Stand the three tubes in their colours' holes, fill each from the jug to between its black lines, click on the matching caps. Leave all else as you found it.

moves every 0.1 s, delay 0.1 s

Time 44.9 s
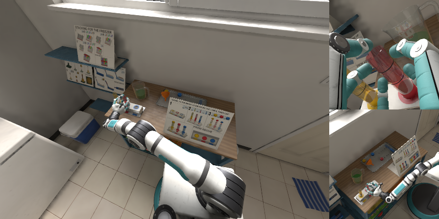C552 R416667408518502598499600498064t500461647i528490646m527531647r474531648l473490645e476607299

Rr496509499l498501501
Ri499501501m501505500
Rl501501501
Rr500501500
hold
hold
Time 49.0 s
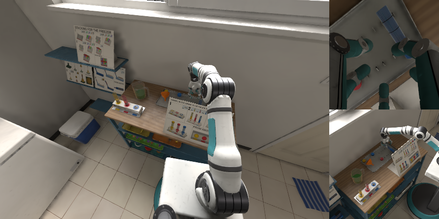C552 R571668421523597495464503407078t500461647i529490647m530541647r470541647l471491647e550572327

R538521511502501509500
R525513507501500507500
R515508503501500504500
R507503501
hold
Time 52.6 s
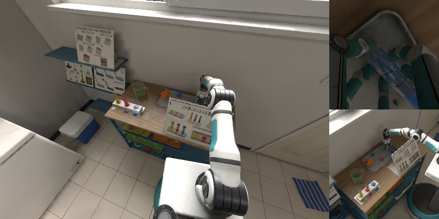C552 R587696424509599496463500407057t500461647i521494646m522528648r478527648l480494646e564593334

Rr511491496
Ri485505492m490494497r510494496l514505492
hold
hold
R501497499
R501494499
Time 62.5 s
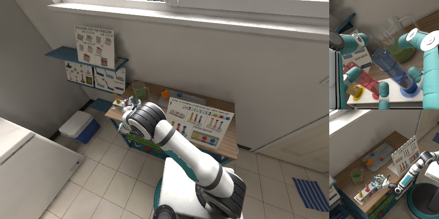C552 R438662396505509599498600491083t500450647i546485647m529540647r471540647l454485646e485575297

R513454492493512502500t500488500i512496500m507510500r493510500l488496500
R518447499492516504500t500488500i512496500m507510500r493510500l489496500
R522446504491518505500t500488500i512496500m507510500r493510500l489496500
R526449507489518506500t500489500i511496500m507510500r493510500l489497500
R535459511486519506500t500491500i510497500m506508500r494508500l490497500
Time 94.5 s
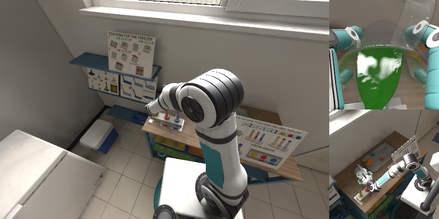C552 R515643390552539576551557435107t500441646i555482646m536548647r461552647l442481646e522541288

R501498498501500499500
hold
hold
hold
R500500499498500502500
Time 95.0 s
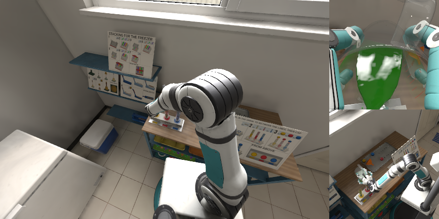C552 R515643390553538576551557436107t500441646i555482646m536548647r461552647l442481646e522541288

R501502500494500505500
R502503500492500505500
R503502500493500505500
R503498502495500504500
R504492504497500502500
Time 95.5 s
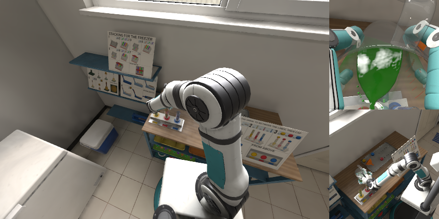C552 R516645390549551571547553429107t500441646i555482646m536548647r461552647l442481646e525539287

R505489506499500501500
R506489507499500501500
R506490506
R505492504
R503494502500499500500
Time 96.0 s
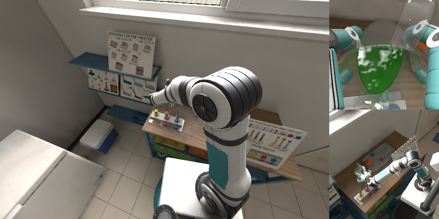C552 R518641394548554569546552428107t500441646i555482646m536548647r461552647l442481646e527538286

hold
hold
hold
hold
hold
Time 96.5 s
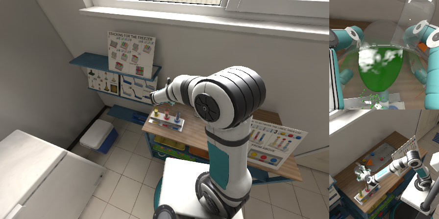C552 R519640395547555569546551428107t500441646i555482646m536548647r461552647l442481646e528538286

hold
hold
hold
hold
hold
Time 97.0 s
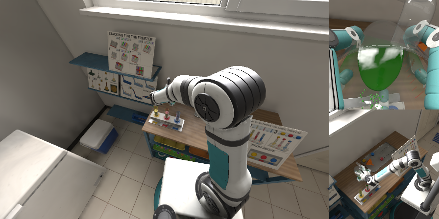C552 R519640395547555569546551428107t500441646i555482646m536548647r461552647l442481646e528538286

hold
hold
hold
hold
hold
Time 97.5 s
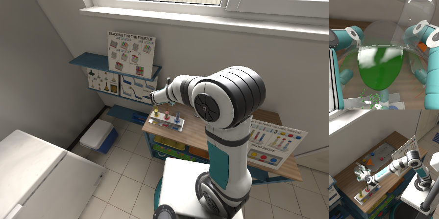C552 R519640395547555569546551428107t500441646i555482646m536548647r461552647l442481646e528538286

hold
R503498497
R506498495
R512499492501501500500
R518500490502501499500
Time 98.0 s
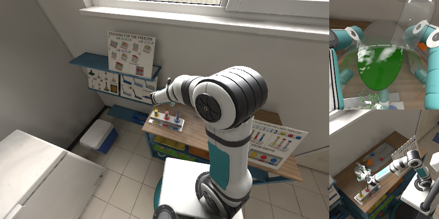C552 R520640394547555569546551428107t500441646i555482646m536548647r461552647l442481646e529537285

R522499488
R525499486502500499500
R525500485502500499500
R524500485502500499500
R519500487502501498500
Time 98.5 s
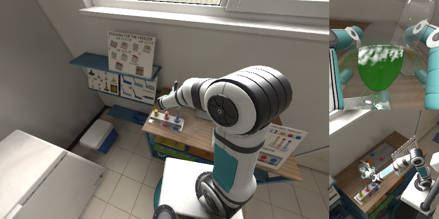C552 R531641388548552570546553429107t500441646i555482646m536548647r461552647l442481646e533535281

R514502489502501498500
R507503492503500498500
R502504493504500498500
R499504494503500498500
R499503495502500498500
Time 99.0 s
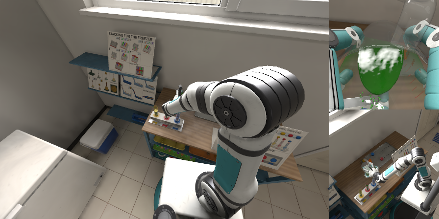C552 R537643383550547572548555431107t500441646i555482646m536548647r461552647l442481646e534534280

R500502496502500499500
Ri452512483m474459484r527457486
hold
hold
hold
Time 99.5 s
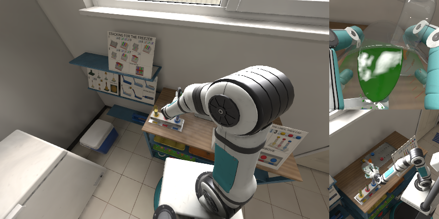C552 R536644382551545573549555432107t500441646i555481646m536548647r461552647l442481646e533535281

hold
hold
hold
hold
hold
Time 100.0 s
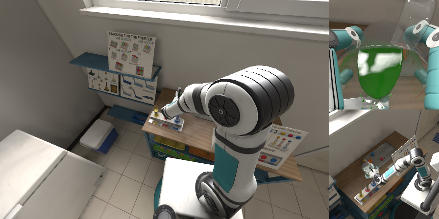C552 R536644382551545573549555432107t500441646i555481646m536548647r461552647l442481646e533535281

hold
R500497498503500498500
R500496498505500496500
R501496499505500496500
R502496500504500498500
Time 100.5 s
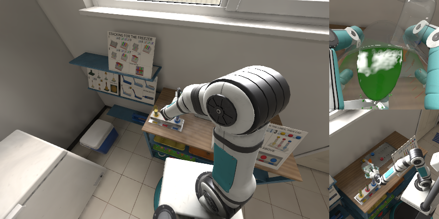C552 R536643382552540575551556435107t500441646i555481646m536548647r461552647l442481646e532536282

R502497500503500499500
hold
hold
R500498498
R500498498501500499500
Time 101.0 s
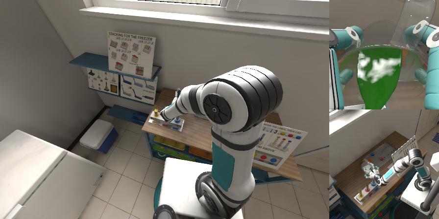C552 R537643382553537576552557436107t500441646i555481646m536548647r461552647l442481646e531536283

hold
R501498499
hold
hold
R501498498501500499500
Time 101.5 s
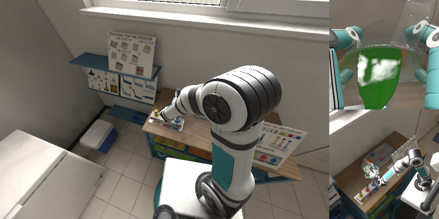C552 R536643382553536577552557437107t500441646i555481646m536548647r461552647l442481646e531536283

hold
R501498499
R501498499501500500500
hold
hold
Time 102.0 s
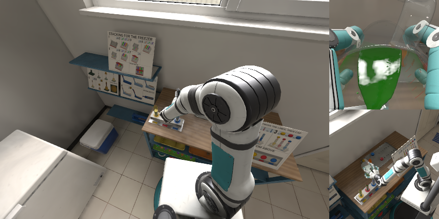C552 R537642382553535577552557437107t500441646i555481646m536548647r461552647l442481646e531536283

R500498499501500499500
hold
R501498498
R501498498501500500500
hold
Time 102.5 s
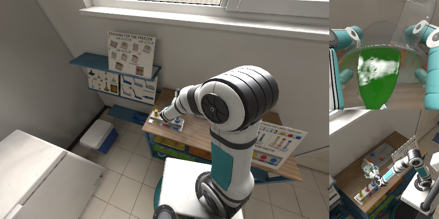C552 R536642382554535577553557437107t500441646i555481646m536548647r461552647l442481646e531536283

R501498499
R501498499501500499500
hold
R500498498501500500500
hold
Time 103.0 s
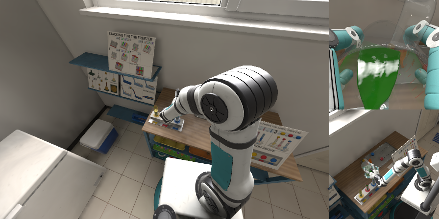C552 R536642382554533577553558438107t500441646i555481646m536548647r461552647l442481646e530536284

R501498499501500500500
R501498499501500499500
hold
hold
R501498498501500500500
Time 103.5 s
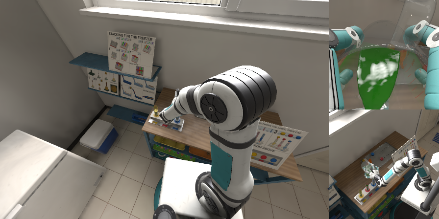C552 R536642382554533578553558438107t500441646i555481646m536548647r461552647l442481646e530537284

hold
R501498499501500499500
hold
R501498499501500500500
hold
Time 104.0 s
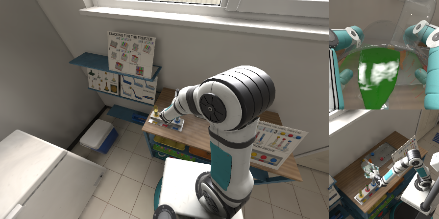C552 R536642382554532578554558439107t500441646i555481646m536548647r461552647l442481646e530537284

R501498498501500500500
R500498498501500499500
hold
hold
R501498499501500500500
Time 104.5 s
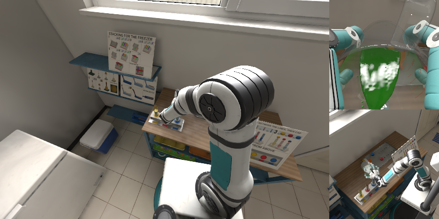C552 R536641382554531578554558439107t500441646i555481646m536548647r461552647l442481646e530537284

hold
hold
R501498499501500499500
hold
hold
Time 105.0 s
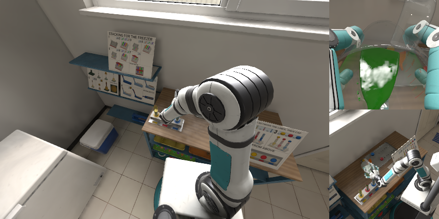C552 R536641382555530578555558440107t500441646i555481646m536548647r461552647l442481646e529537285

R501498498
R501500498498500502500
R500502498494500505500
R501503498492500505500
R501503499493500505500
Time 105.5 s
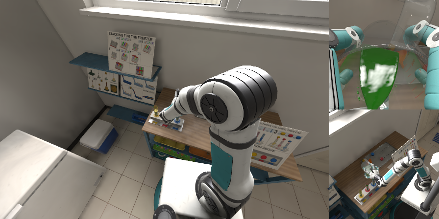C552 R536642382554535577552558437107t500441646i555481646m536548647r461552647l442481646e531536283

R503499502493500505500
R505495505493500505500
R507492507494500504500
R507492508495500504500
R506492507497500503500
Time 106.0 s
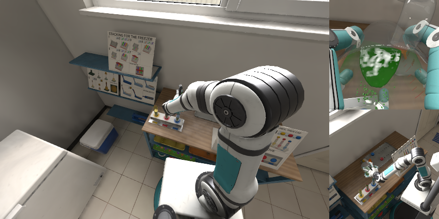C552 R538642385550550571547553430107t500441646i555481646m536548647r461552647l442481646e535534279

R505493505498500502500
R503495502
hold
hold
hold
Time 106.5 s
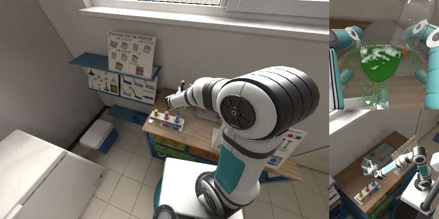C552 R539640387548555569546552427107t500441646i555481646m536548647r461552647l442481646e537533278

hold
hold
hold
hold
hold
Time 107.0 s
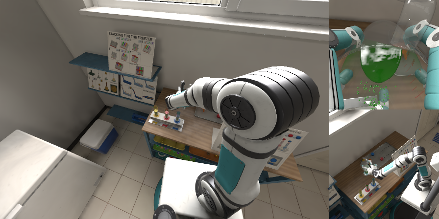C552 R539640387548554569546552428107t500441646i555481646m536548647r461552647l442481646e537533278

R501498499
hold
hold
hold
hold
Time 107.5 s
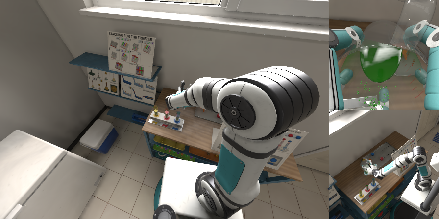C552 R540640387548555569546552428107t500441646i555481646m536548647r461552647l442481646e537533278

R500499501498500501500
R499499504496501502500
R496499510493503505500
R493500516489505509500
R491502520487510511500i452513483m474460485r526456486l551516481
